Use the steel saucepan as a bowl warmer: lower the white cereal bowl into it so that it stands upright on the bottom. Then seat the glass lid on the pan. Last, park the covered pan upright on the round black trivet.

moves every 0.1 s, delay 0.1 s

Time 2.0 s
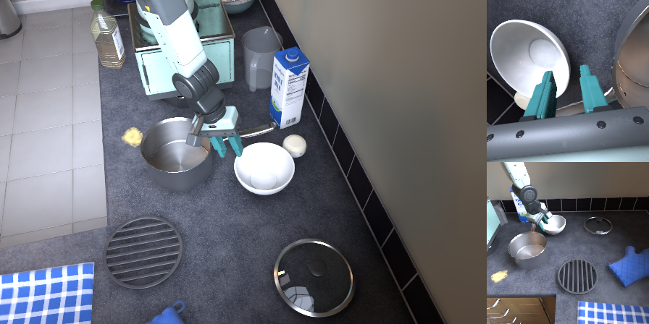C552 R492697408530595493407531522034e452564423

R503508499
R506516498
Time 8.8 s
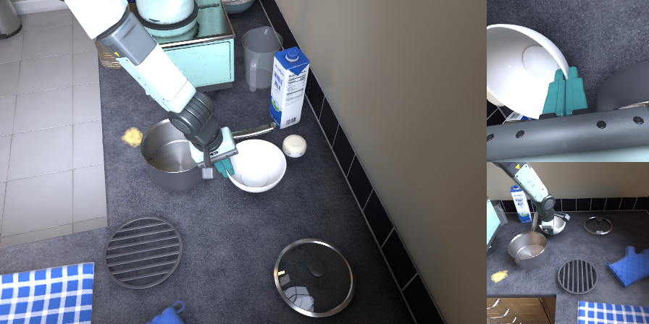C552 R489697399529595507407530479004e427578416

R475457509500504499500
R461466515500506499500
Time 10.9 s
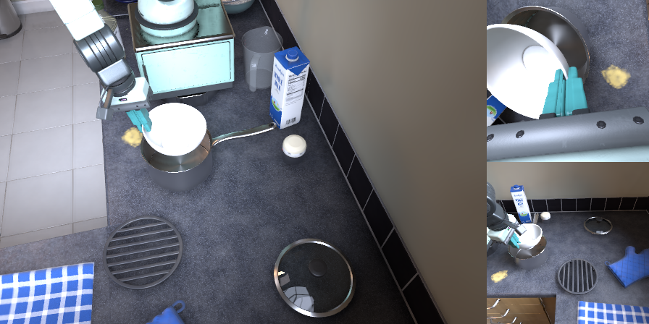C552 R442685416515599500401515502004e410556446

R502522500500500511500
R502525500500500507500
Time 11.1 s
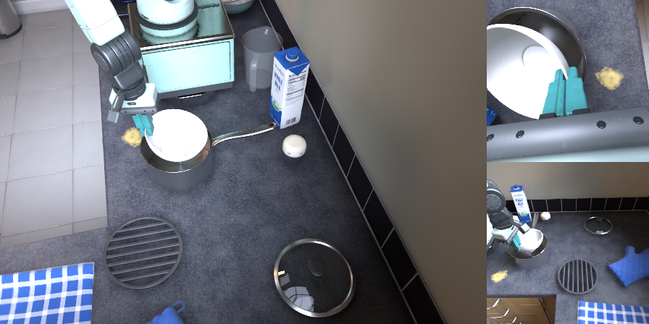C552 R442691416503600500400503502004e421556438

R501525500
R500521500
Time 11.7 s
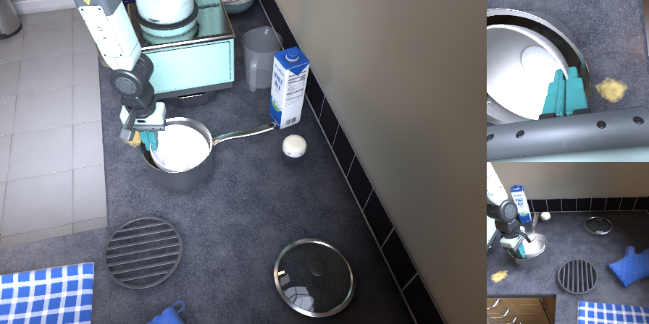C552 R442701416502600500400502502005e429563427

R500504500e501505495
Re501504496
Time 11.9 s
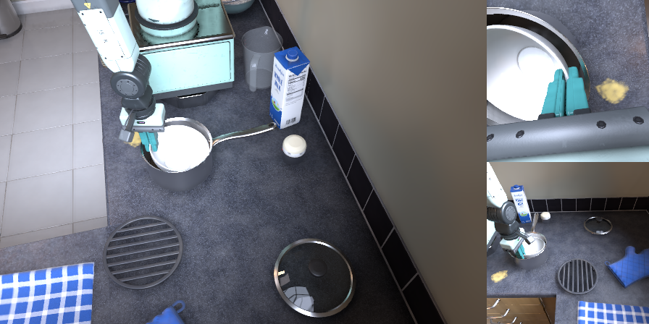C552 R442702417502600500400502502006e429563427

hold
R501503500501499502510
R501503500501499502507
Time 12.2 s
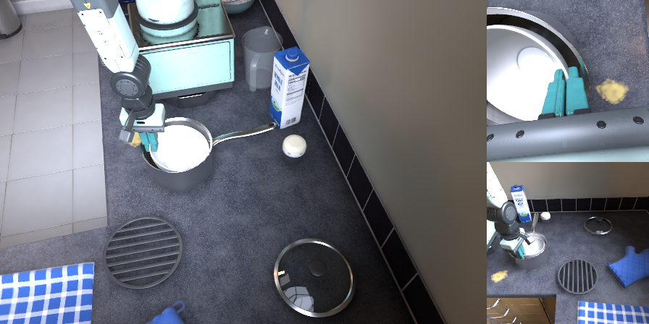C552 R442702417502600500400502502006e429563427

hold
R500502499500500502500
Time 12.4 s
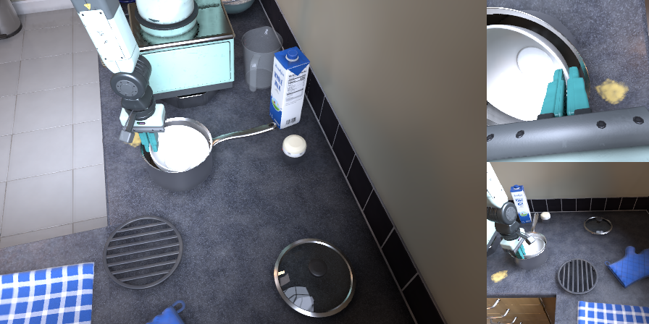C552 R442703417501600500400501502013e430564426

R500499500
R500490500e499492509
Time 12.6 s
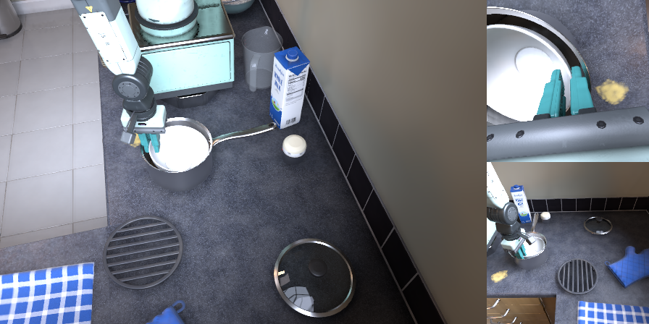C552 R442703416500600500400500502013e430564426

R500480499e494484518
R501471498e486479528
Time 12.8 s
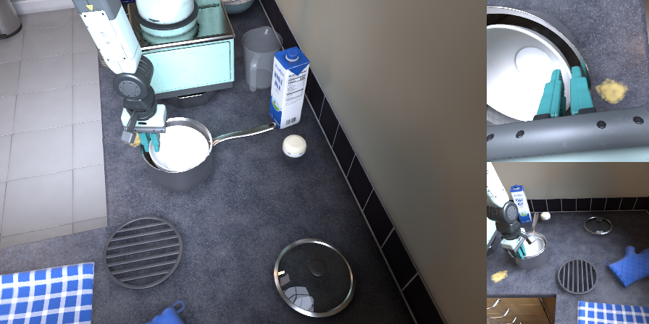C552 R442700416500600500400500502013e429561430

R505468497499499500540e484479531
R519475487496499500540
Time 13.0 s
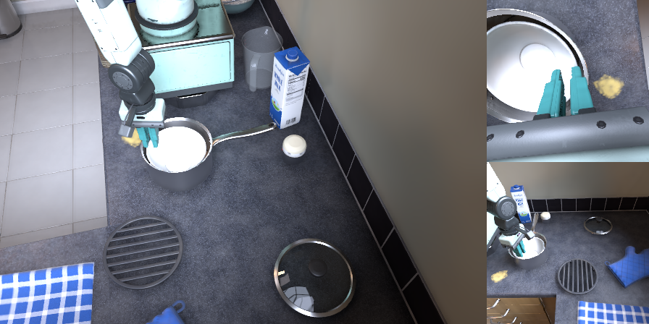C552 R443694416500600500400500502013e425556436

R535488475494498500540
R544499469493497500540
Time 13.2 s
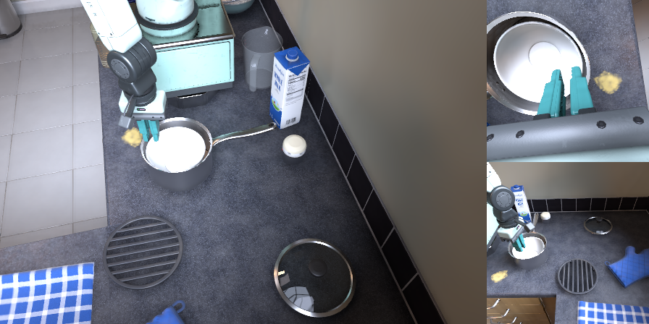C552 R448689412500600496400500501021e430555436

R545503468492497500536
R545505467491498499500
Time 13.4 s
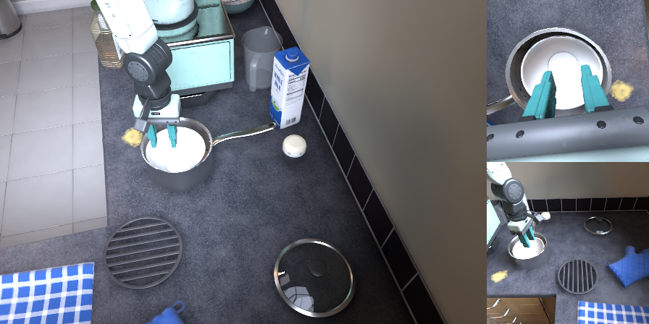C552 R460690404500599489400500498057e439556433

R545505467491498499500
R544504468492497500500
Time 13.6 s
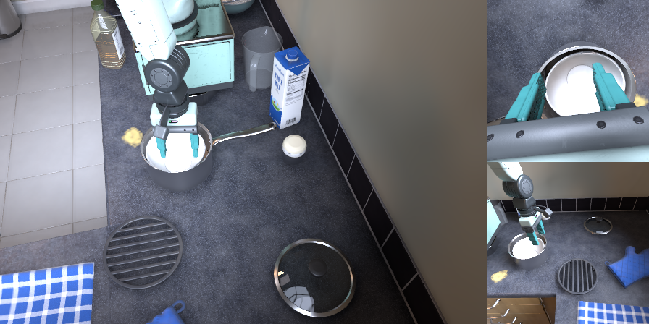C552 R467691398501599485400500497064e448557430

R545504468492497500500
R544504468492498499500e528514489
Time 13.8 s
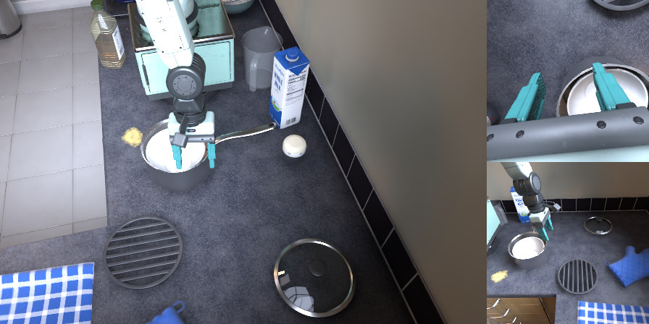C552 R479692390501597478400500494064e455560427

R545504468491497499500e525515489
R545504467491497499500e525517489
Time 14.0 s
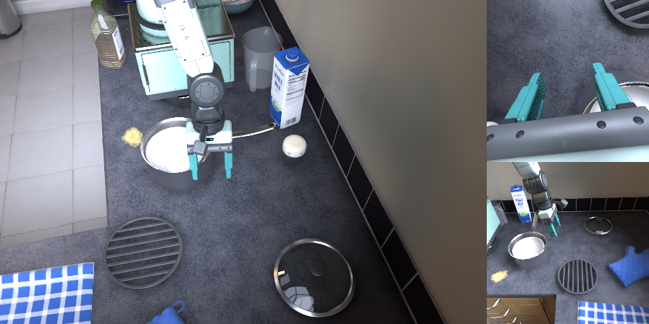C552 R486692385502596473400500493064e460563424

R545504467491497499500
R544504468492498499500
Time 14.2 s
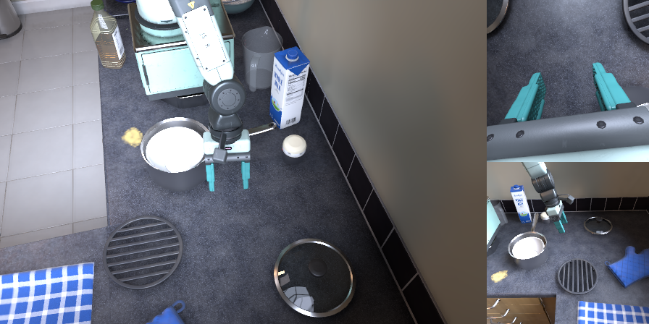C552 R498694376503594466400500490064e466567422

R544504469492498499500
R545504468492497499500
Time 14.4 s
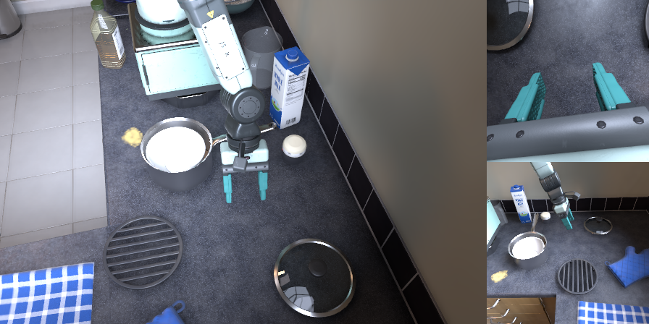C552 R508695369504592461401500489064e471572420

R545504468491497499500
R544504468491497499500
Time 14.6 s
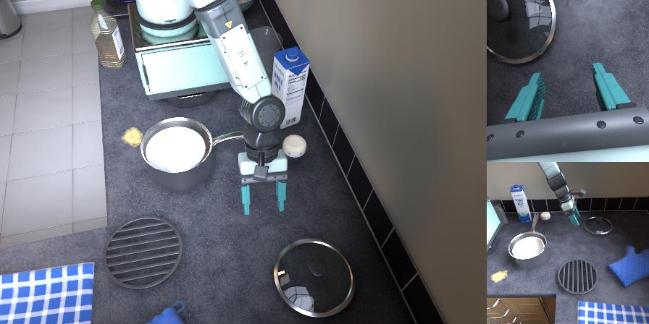C552 R515696364505590457401500487064e477577418

R544504467492497498500
R540506466493497498500
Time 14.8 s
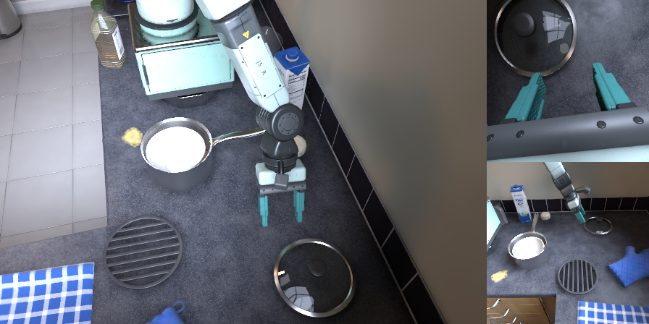C552 R527697355508587451401500485064e482583417

R534508467494498499500
R523509473495499499500
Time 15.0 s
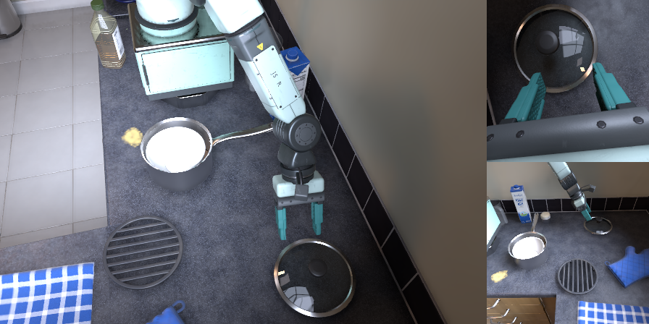C552 R533698350509585448401500483064e486590415

R512508481
R504505489
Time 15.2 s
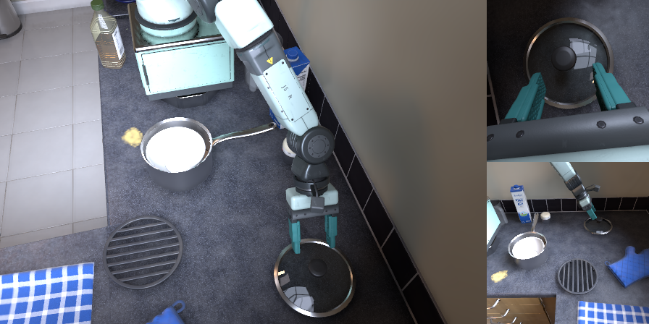C552 R537700345509583445401500483064e487594414

hold
hold
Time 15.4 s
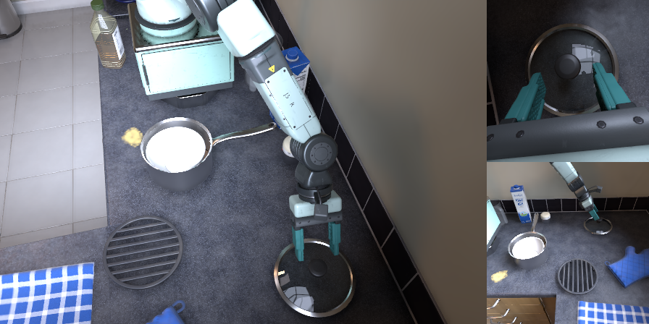C552 R538701343510583445401500483064e488595413

hold
R501511494
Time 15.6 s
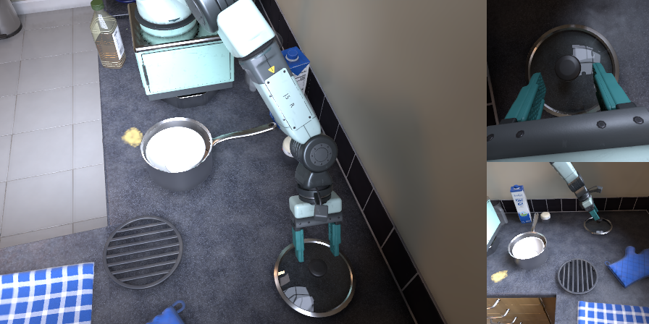C552 R538701343510583445401500483064e488595413

R503521488
R503523487e500528491
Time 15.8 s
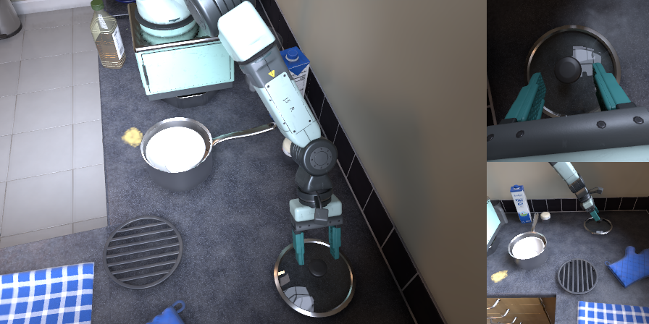C552 R538707340510583445402500483064e488600412

R502516489
R500509493
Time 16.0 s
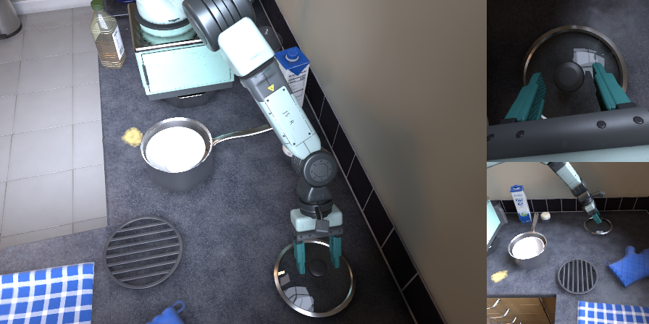C552 R539710338510583445401500483064e488605410

R501503498
hold
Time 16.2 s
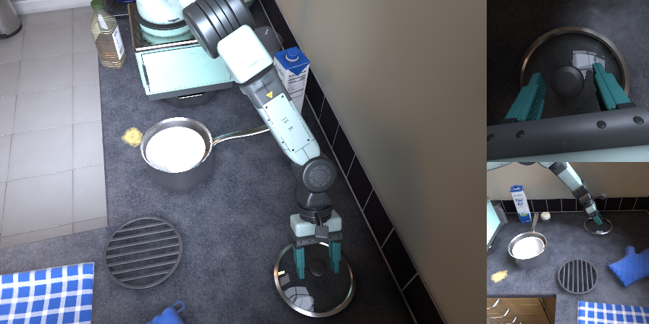C552 R539710337510583445401500483064e488606410

R500500500500500500460
R500500500500500500460
R500500500500500500460
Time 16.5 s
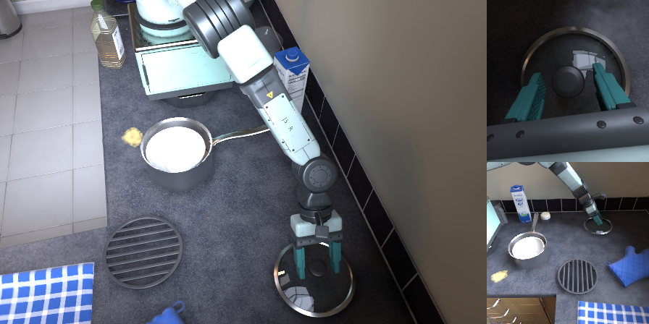C552 R539710337510583445401500483064e488606410

hold
R500500500500500500460
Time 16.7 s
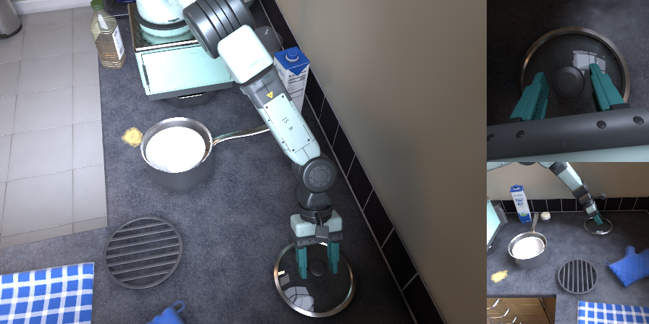C552 R539710337510583445401500483040e488606410

R500500500500500500490
R500500500500500500490
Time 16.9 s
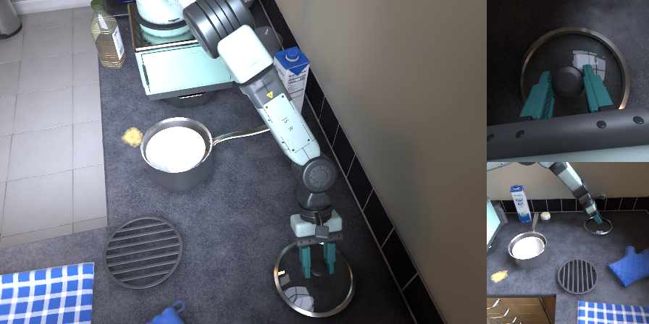C552 R539710337510583445401500483040e488606410

R500500500500500500490
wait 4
R497488506
R493476512500502500500
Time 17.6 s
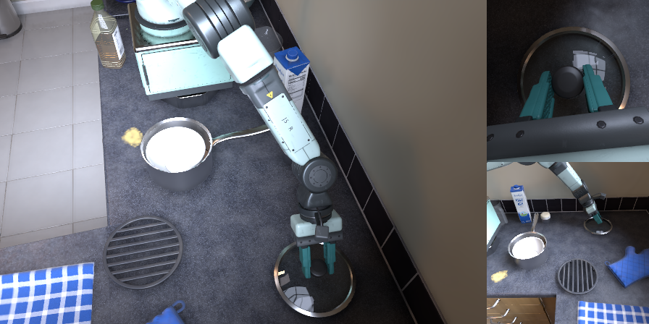C552 R538707339510583445401500483040e488604410

R484466519500507500500
R473466527501512501500
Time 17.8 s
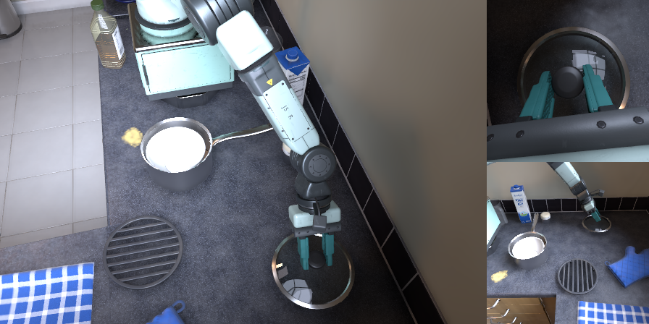C552 R534700344506583445401500489040e487596413

R464472530502516501500
R458479531502518500500
